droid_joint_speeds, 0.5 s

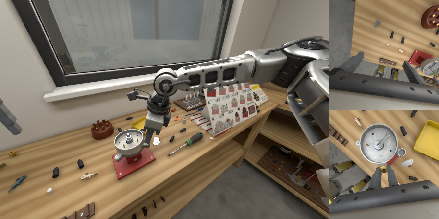R joints 116 36 -109 111 -72 62 1, 414 -60 128, 11 28 -95, 94 -35 0, 18. L joints 138 58 -117 101 -64 100 59, 399 300 243, 0 -1 -100, 33 -94 1, 110. Torso joints 376. Base. Head -18 31. Camera 125 -28 413, 82 -26 -51, -31 -95 0

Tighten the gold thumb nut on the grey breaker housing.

[0.18, -0.06, -0.22, -0.01, 0.15, -0.16, 1.99, 1.00, 0.00, 0.00, 0.00, 0.00, 0.00, 0.00, 0.00, 0.00, -0.001, 0.000, 0.000, 0.000, 0.00, 0.00]
